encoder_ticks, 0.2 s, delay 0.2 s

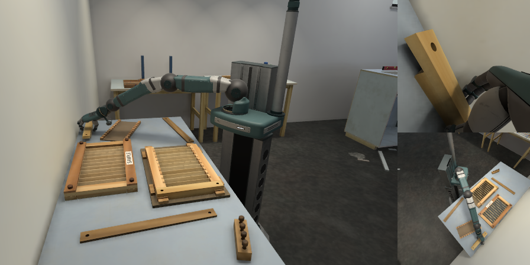R joints 59 82 39 4 -33, 489 -718 24, -9 -48 -87, 83 -52 20, 49, tips 15 15 124, 21 79 126, 4 79 125. Torso joints 681. Base. Camera 1182 706 617, -71 -60 -37, -65 75 5
2716,2977,2491,2099,1673,49,15,15,124,21,79,126,4,79,125,681,0,0,2048

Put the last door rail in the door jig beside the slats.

2716,2978,2489,2099,1673,37,15,21,124,21,73,126,4,74,125,681,0,0,2048
